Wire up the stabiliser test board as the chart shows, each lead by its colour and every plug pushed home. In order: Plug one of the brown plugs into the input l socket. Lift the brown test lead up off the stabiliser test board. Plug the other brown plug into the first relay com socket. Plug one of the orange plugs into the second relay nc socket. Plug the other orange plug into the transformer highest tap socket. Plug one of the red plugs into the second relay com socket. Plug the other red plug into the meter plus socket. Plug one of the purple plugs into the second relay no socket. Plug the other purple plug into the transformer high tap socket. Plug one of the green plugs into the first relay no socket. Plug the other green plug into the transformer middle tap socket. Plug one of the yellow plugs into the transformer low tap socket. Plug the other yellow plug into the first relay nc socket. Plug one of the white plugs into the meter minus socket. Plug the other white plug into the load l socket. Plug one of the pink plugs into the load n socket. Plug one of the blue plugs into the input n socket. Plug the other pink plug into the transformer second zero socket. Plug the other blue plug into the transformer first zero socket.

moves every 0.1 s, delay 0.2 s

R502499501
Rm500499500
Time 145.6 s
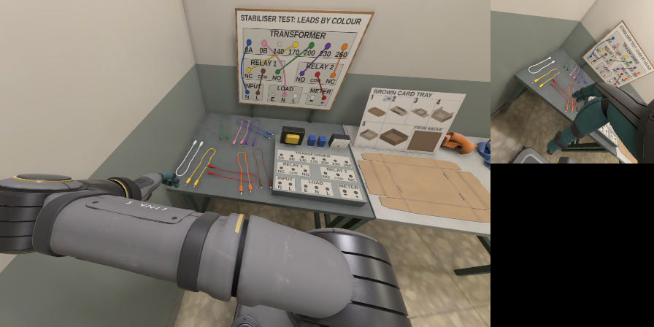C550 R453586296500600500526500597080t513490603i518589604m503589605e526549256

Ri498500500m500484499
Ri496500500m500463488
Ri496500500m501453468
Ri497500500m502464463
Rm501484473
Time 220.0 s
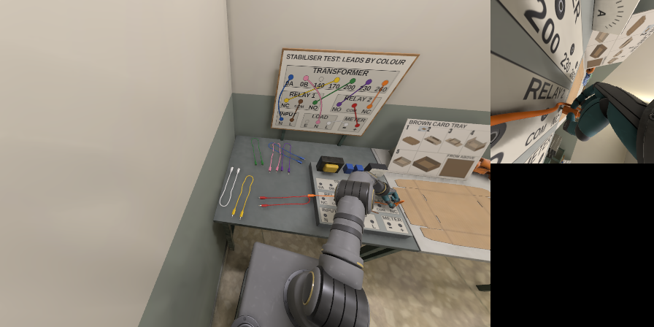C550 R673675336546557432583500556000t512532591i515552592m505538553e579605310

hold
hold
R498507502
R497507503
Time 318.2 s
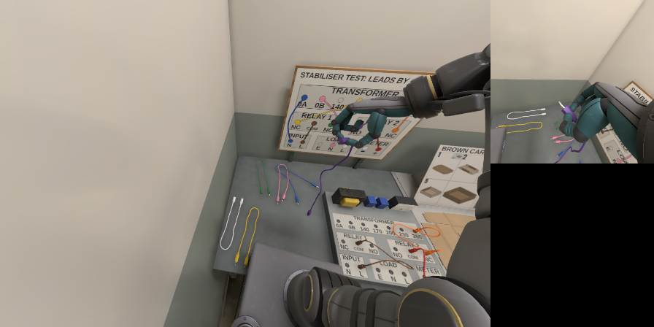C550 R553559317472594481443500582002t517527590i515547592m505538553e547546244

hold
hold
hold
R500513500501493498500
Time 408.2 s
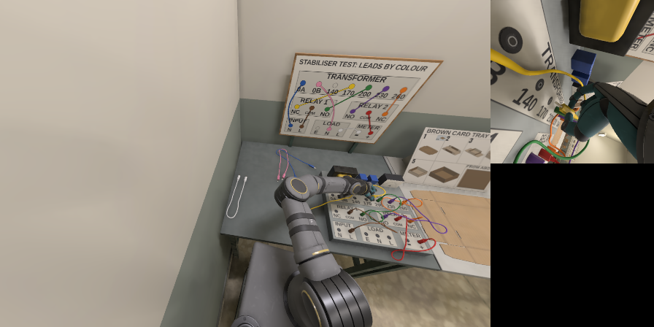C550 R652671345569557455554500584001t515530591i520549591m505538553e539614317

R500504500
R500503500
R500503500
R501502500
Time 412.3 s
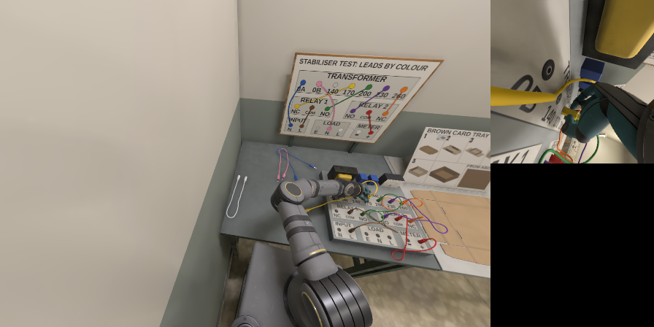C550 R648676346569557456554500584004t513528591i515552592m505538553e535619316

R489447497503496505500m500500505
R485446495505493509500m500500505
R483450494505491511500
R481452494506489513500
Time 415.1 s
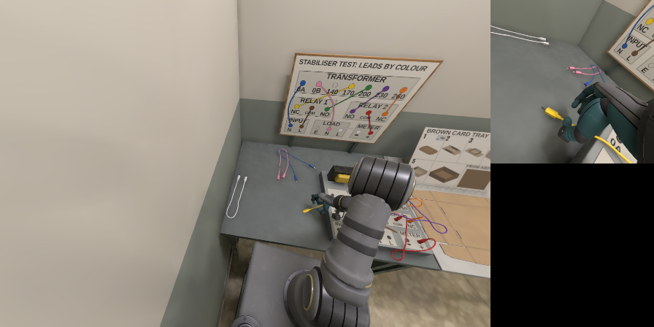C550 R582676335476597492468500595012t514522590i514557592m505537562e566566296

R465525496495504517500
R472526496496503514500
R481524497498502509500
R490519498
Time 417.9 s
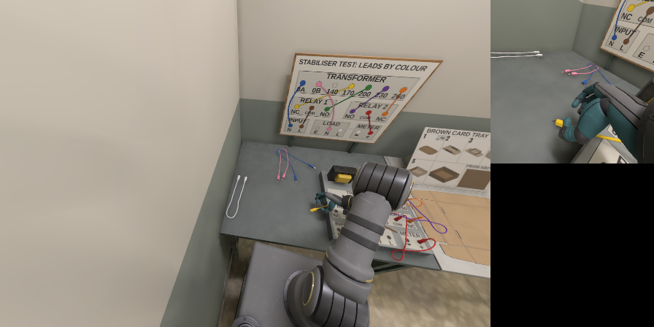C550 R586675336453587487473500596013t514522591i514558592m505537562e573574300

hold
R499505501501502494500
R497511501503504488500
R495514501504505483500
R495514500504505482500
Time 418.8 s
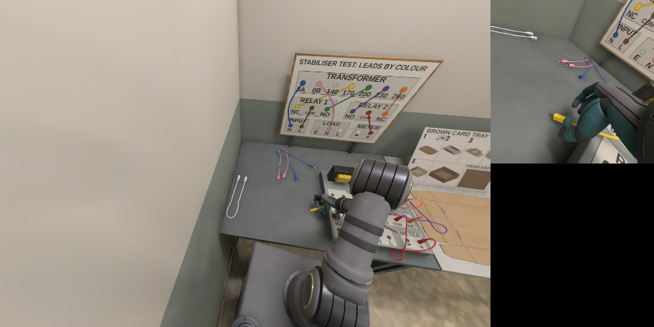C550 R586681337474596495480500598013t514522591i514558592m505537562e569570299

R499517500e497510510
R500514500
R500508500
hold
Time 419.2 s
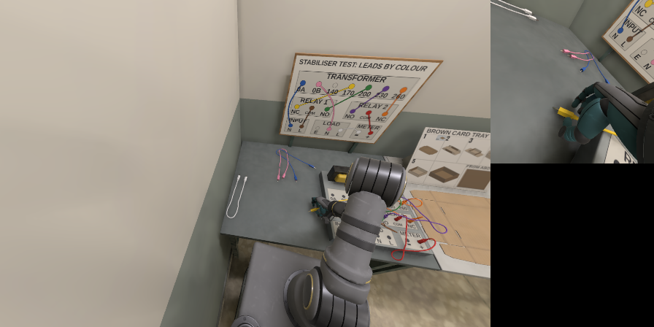C550 R585687337487599498484500599013t514522591i514558592m505537562e567571300

hold
hold
Rt501504500i500497500
Rt501505500i500495500
hold
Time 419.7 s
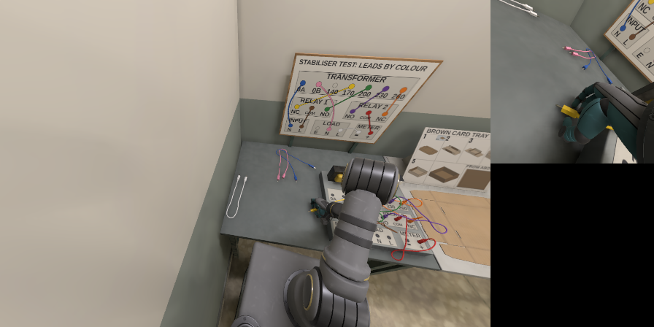C550 R585690336488599498484500599013t514522591i514558592m505537562e567573302

Ri501495500
Ri501495500
Rt500501500i501495500
Rt500502500i500495500
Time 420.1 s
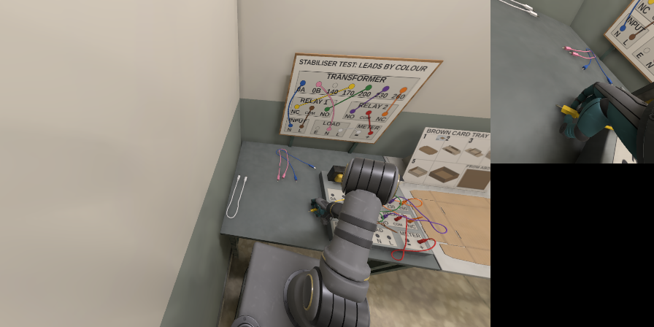C550 R585690336488599498484500599005t515527591i515552592m505537562e567572302

Rt500499499i500499499
Rt501503497i501496497m500500499
Rt501508495i502492495m500500497
Rt501511494i502489494
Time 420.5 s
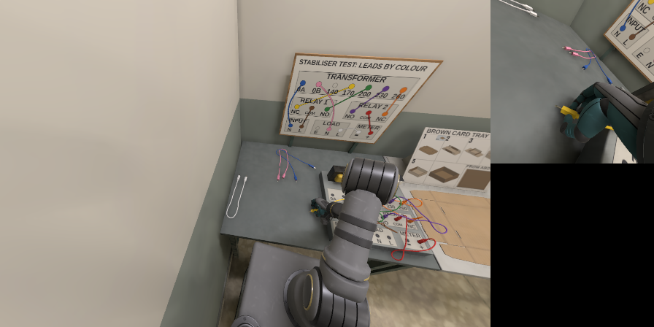C550 R585690336487599498484500599004t515526591i515549592m505537562e567572302

Rm500500497
Rt501511495i501489494m500500497
hold
Rm500500497
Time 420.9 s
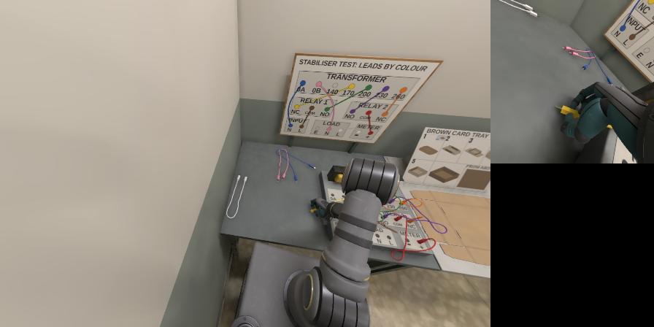C550 R585690336488599498484500599002t515528589i517548591m505537559e567572302

Ri499489493
hold
Rm500500498
hold
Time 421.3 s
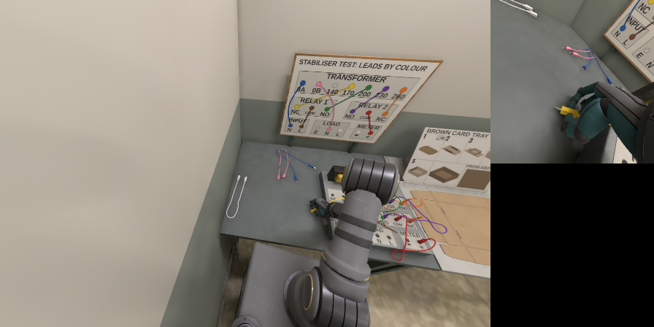C550 R585690336487599498484500599001t515528590i518547592m505537555e567573302

hold
R501491500t502511495m500501498
R501478500
R502463499501503495500
R503453499502506487500
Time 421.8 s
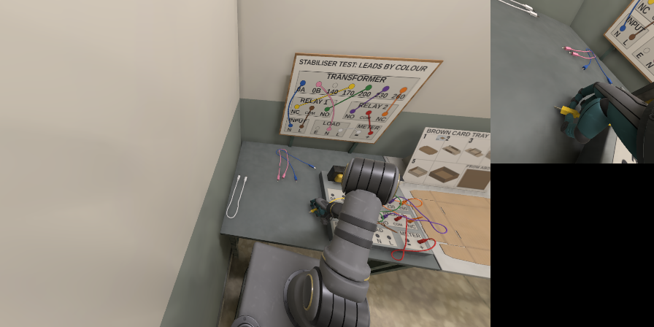C550 R585689336487599498484500599002t514528590i518547592m505537553e567572301

R504449498502510479500
R505450498502512474500
R505457498500512474500
R505465497499511476500
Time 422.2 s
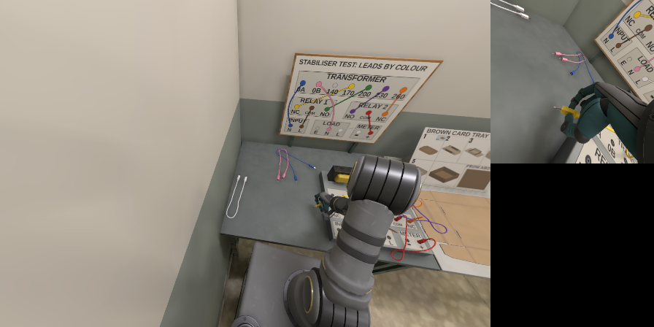C550 R587674336501600501491500600002t515528590i518547592m505538552e559559290

R505471498498510479500
R506475497497510480500
R509477497497510481500e456501494
R512478498497509480500e445510502
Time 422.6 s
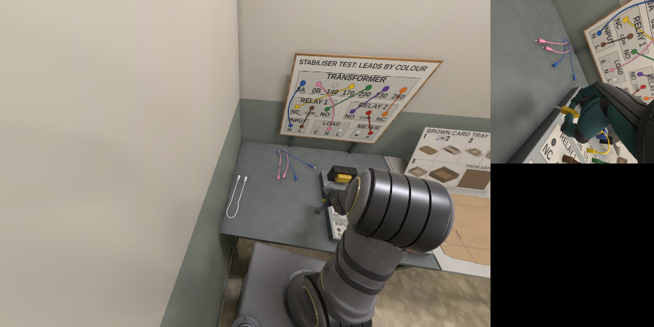C550 R590659335531595499505500600002t515528590i518547592m505538552e548550275

R521482498497510477500t503511495i500489493e432525518
R530490497495512472500e423545535
R534507496494514470500e423571550
R533527496493513471500e432595555
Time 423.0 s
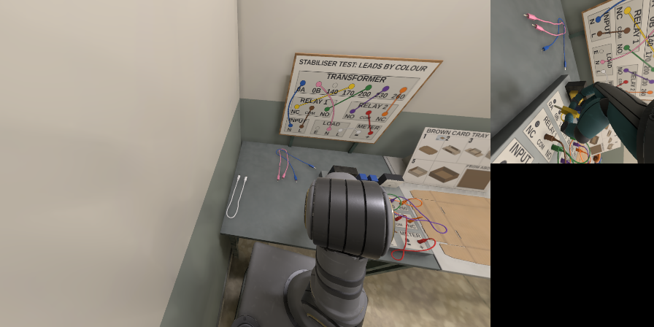C550 R594652334552585490517501598002t515528590i517547591m505538552e530552275

R527540496494510478500
R520544496496506487500
R513539496498503494500
R507531497
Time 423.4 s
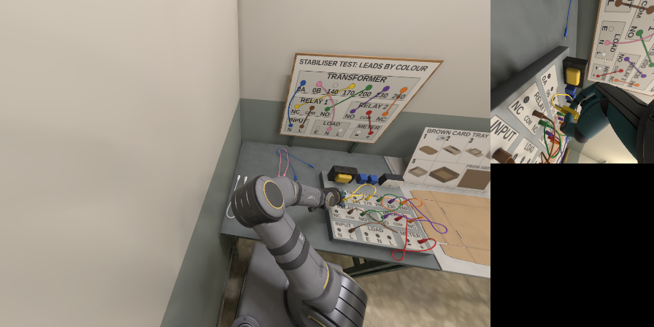C550 R606657331574562474533500594002t516528590i517547591m505538552e507580293

R503520499
hold
hold
hold
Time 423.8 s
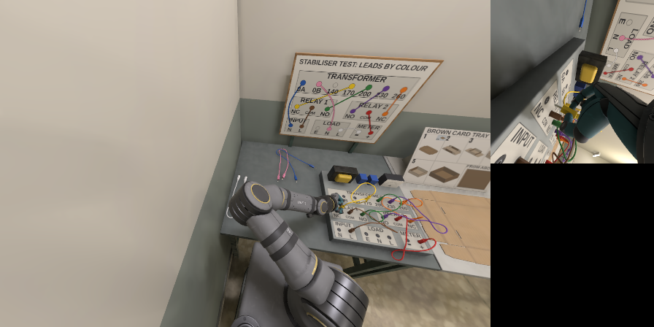C550 R609669330577557471536500593002t516528590i517547591m505538552e505594299

R502504500
R503507501
R503508501
R502506501
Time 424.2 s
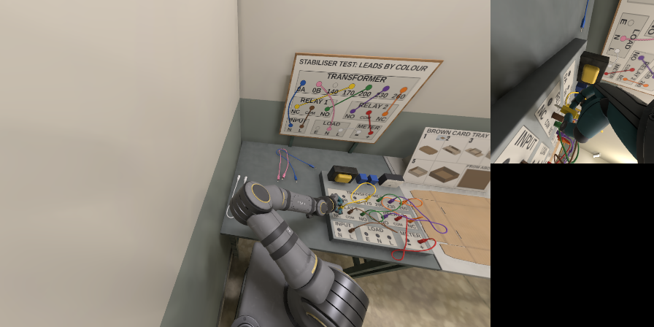C550 R609671331577557471536500593002t516528590i517547592m505538552e505595300

R502504501
R502503501
R501503500
R500503500
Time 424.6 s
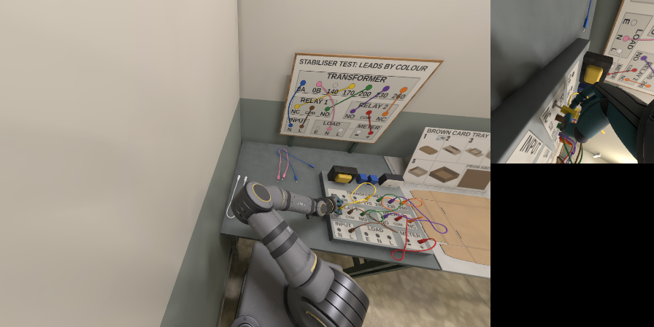C550 R610673331577557471536500593002t516528590i517547592m505538552e506597301

R497503500
R494502501
hold
hold
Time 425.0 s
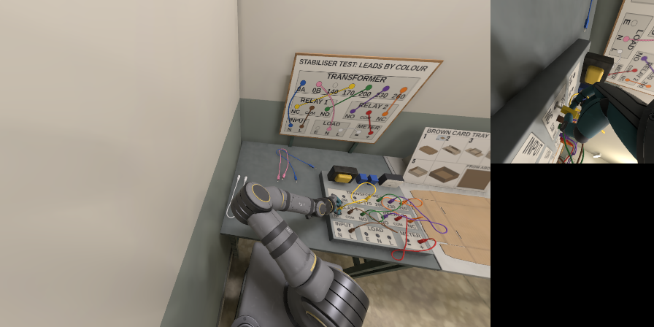C550 R609674331577558471536500593002t516528590i517547592m505538552e506598301

hold
hold
hold
R500501500t503517491i503484488m500500501
R500502500t503519489i503482486
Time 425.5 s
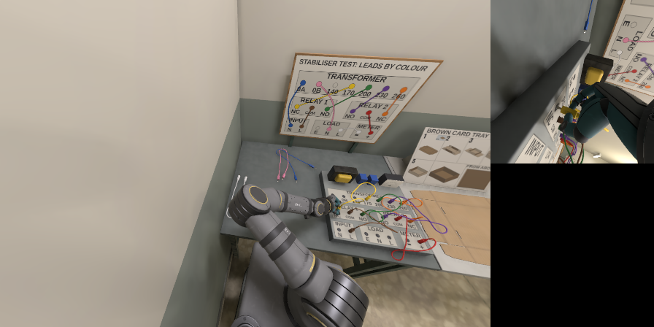C550 R608674331577557471535500593002t516528590i517547592m505538552e504599300

R500504500t503521488i504481485
R500505501
R501506501
R500507501
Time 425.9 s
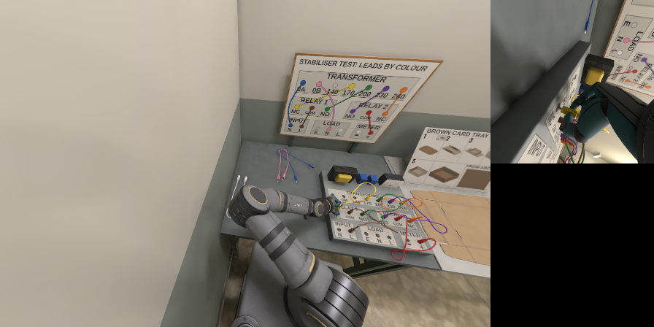C550 R608675331577557471536500593002t516528590i515547591m505538553e504599300

R500508500
R500508500
R500507501
R500505501
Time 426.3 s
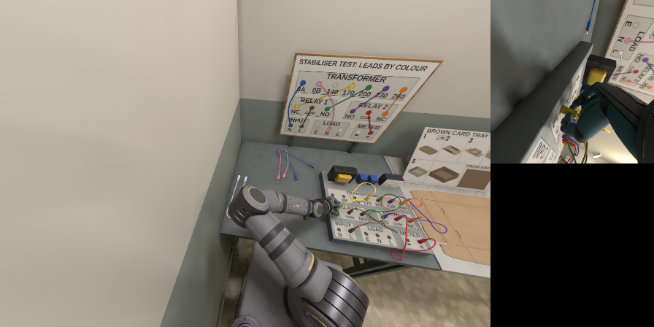C550 R608676331577557471536500593002t515528590i515548592m505538553e504601300

hold
hold
R500501500t502511495i502489493
R499499500t501500500i500499500
Rt500499500i499501500
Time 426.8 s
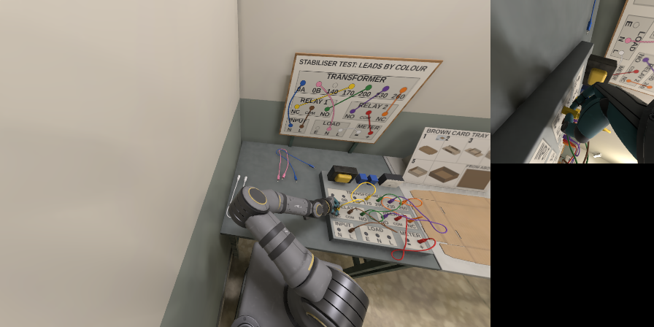C550 R608677332577557471536499593002t514528590i515548592m505538553e504602301

Rt500498500i498502500
R500499500t500498499i499502499
R498496501t500497500i500502499
R491487504t499494500i499508499m500499503
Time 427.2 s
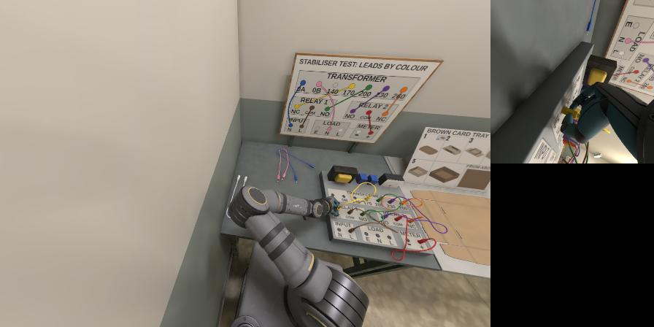C550 R608676331576558471536500593004t515527590i515550593m505538553e504601300

R482476508501499500500t499496501i499507500m500500505
R473465514501495501500t500497500m500500505
R466457519501489503500i500501500m500500505
R461452523501482506500m500499504
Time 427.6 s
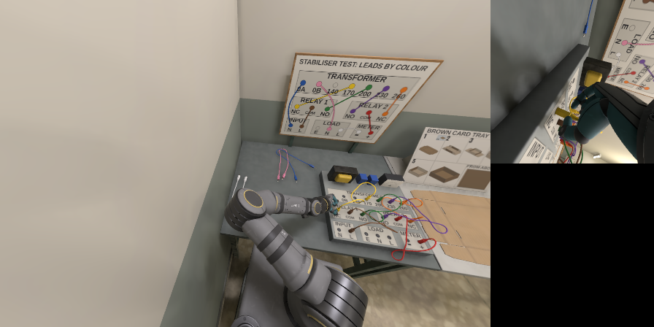C550 R605672332577558472535500594012t514522590i514556592m505537556e501600296

R457452527501476508500m500499503
R451460529501472509500
R445471530500469510500m500500501
R441485530499467511500
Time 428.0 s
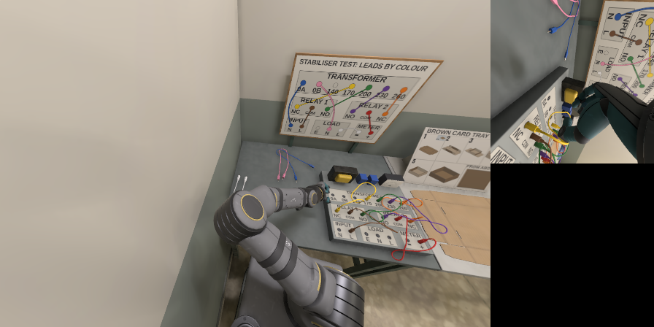C550 R590656341577563488516500599013t514521590i514557592m505537561e501578284

R441496529498467511500
R442505527497467510500
R443509526497467510500
R443511526496467510500
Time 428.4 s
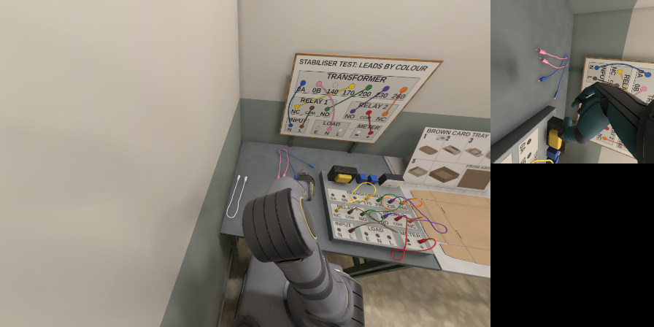C550 R569649352567572516476501597013t514521590i514557592m505537562e516558274

R443513526495467510500
R441515526494467510500
R439517527492467509500
R437518528491468508500e515518537
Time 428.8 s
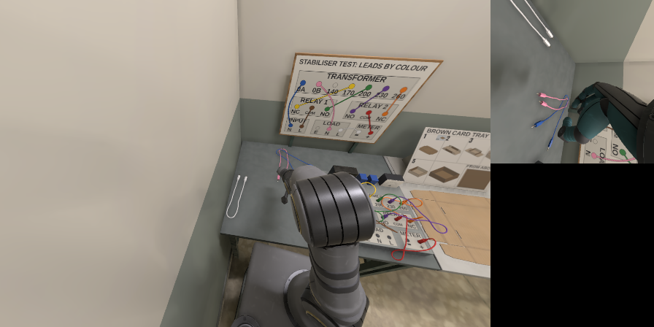C550 R547653362548580535440501580013t514521590i514557592m505537562e531553278

R436520528491469507500e508524539
R438524527491472506500e500531540
R443528525492476505500e493536539
R453531521494482504500
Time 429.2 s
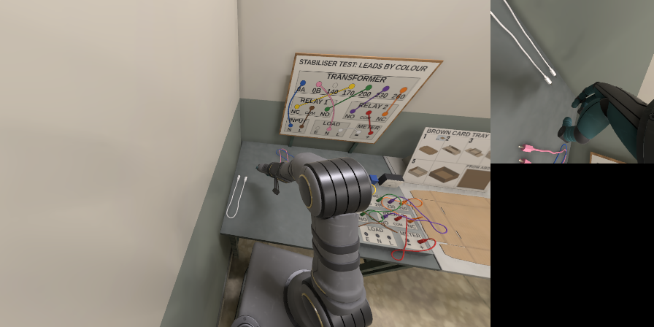C550 R524660372525587542413501549013t514521590i514557592m505537562e537559290

R465534515496489503500
R479534509
R490530504
R497520501
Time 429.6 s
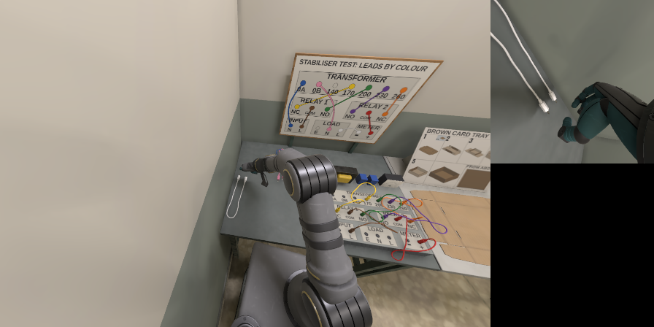C550 R506670380512591540404501527013t514521590i514557592m505537562e534571302

hold
hold
hold
hold
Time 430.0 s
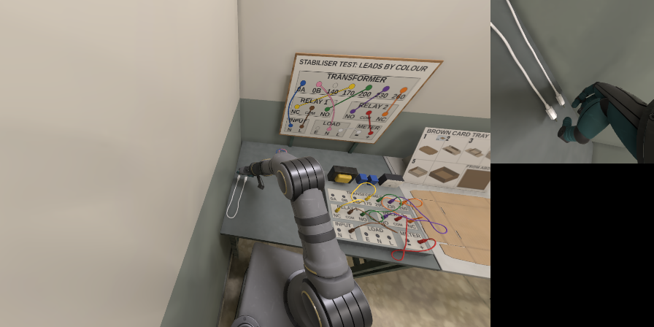C550 R503678381510591539403500526013t514521590i514557592m505537562e533577306

R501512500500499500500
R502523501
R502528502
R502525501
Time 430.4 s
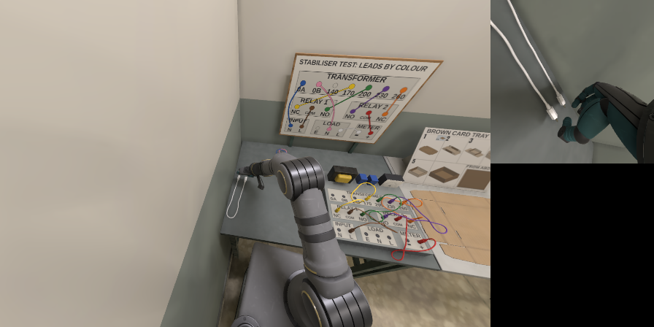C550 R503680381510591539403500525013t514521590i514557592m505537562e533578307

R502518500
R503511499501500500500
R503507499
R502505499
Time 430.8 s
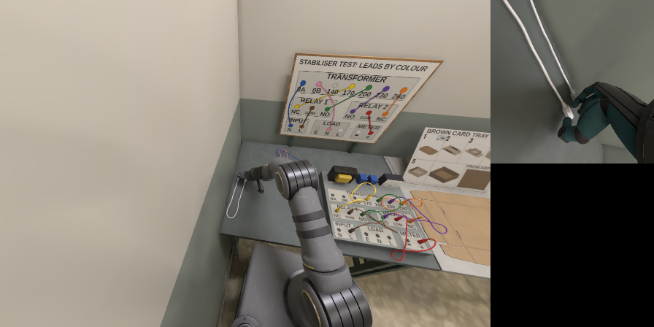C550 R503689382510592539403500525013t514521590i514557592m505537562e533584310

R501503500
hold
hold
Rt500502500i500498500
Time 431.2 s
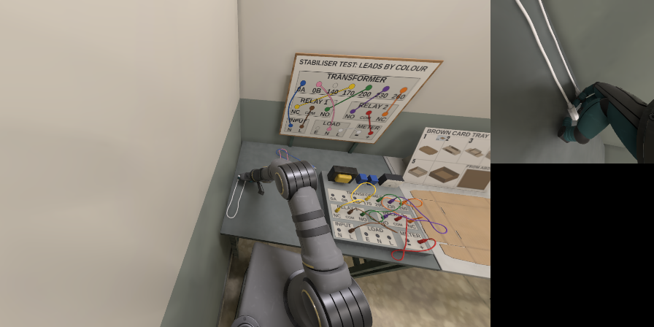C550 R503691382510591540403500525013t514521590i514557591m505537562e533586311

Rt500505500i500495500
hold
hold
Rt500502500i500495500
hold
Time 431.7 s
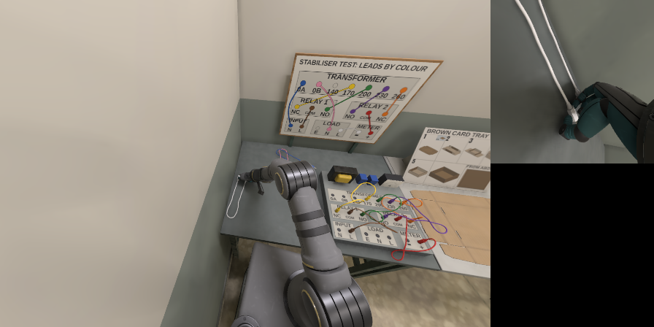C550 R503691382510591540403500525007t514525590i515554591m505537562e533586311

Rt500502500i500495500
Rt500502500i500495500
Rt500502500i500499500
Rt501501498i501496498
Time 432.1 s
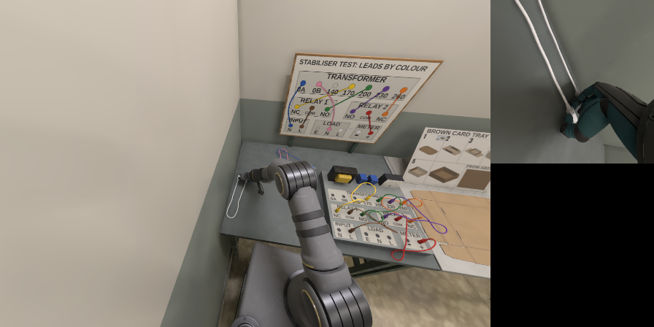C550 R503691382510591540403500525004t515527590i515551592m505537562e533586311

Rt501506496i502492495m500500497
Rt501510495i502488494
Ri502490495
Rt500507497i501494498m500500497
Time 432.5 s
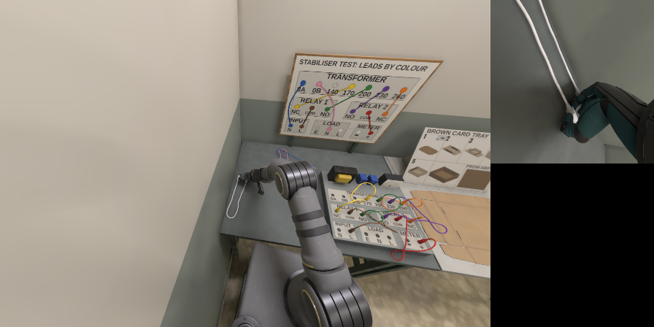C550 R503691382510591540403500525002t515528589i516549590m505537561e533586311

Rt500504499i500496499
Rt500505498i500495499m500500497
R501498500t501507497i501493497m500500497
R501489499t501509496i501492496
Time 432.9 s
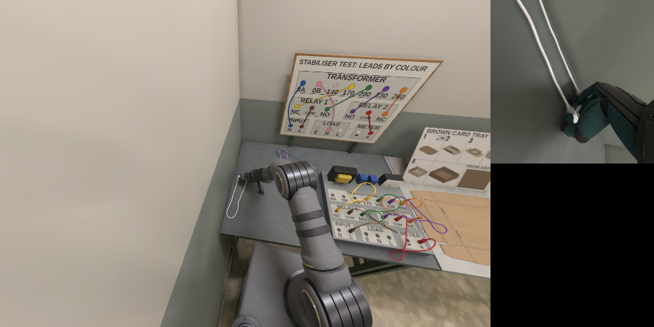C550 R503691382510591540403500525002t515528590i515549591m505537557e533586311

R503478498t501507497i501493497m500500498
R510470491500496500500t501504498i501497499m500501498
R521469482500492500500
R534476472499486500500t501505498i501496498
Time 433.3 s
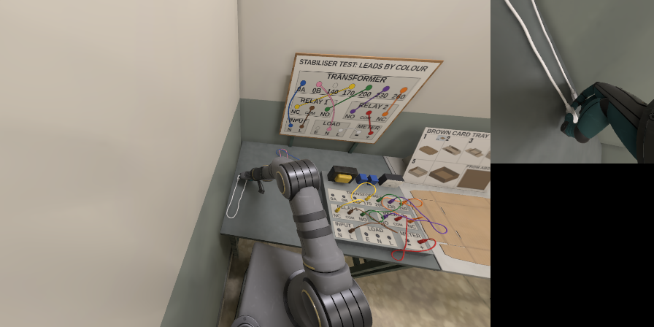C550 R504686381510591540403500525001t515528590i515548591m505537554e534583310

R543486464499482500500t501506497i501494497
R545496462499481500500t500508496i501493496
R543504465499483501500t500509496i501492496
R535513471499488501500t500510495i501491495
